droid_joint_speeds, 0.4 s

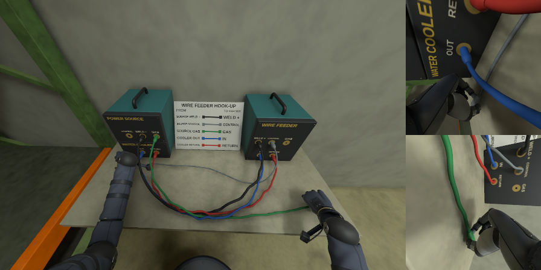R joints -26 12 28 121 10 -47 -44, 373 -494 14, 19 -67 -71, 96 27 0, 5, tips 15 31 124, 16 58 125, 7 44 72, -10 41 64, -21 39 57. L joints 16 13 2 89 -26 -69 -5, 566 441 16, -10 63 -77, -99 -16 1, 6, tips 15 -31 124, 16 -59 125, 7 -44 72, -10 -40 63, -21 -39 57. Torso joints 718. Base. Head 0 42. Camera 134 0 636, 74 0 -67, 0 -100 0

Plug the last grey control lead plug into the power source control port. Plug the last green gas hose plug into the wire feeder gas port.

[0.00, 0.04, 0.01, 0.08, 0.03, -0.10, 0.01, 1.00, 0.002, 0.003, 0.001, 0.000, -0.001, 0.003, 0.000, 0.001, -0.010, 0.000, 0.000, -0.010, 0.001, 0.000, -0.006, -0.05, 0.09, 0.05, 0.11, 0.20, 0.00, -0.16, 1.00, 0.002, -0.002, 0.001, 0.000, 0.000, 0.000, 0.000, 0.000, -0.010, 0.000, 0.000, -0.010, 0.002, -0.003, -0.006, 0.000, 0.000, 0.000, 0.000, 0.00, 0.00]
